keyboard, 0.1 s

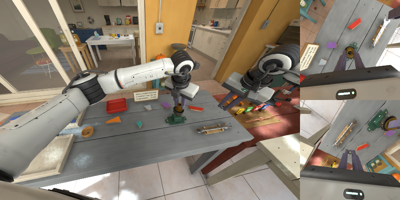R 353 341 338, 8 95 30, -68 -17 72, 16. L 156 368 374, 22 95 24, 73 0 -68, 26. Base. Head 13 42. Camera 502, 0 67 75, 100 0 0

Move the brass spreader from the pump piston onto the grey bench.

R> x6 L> a3 r11 s2 x5
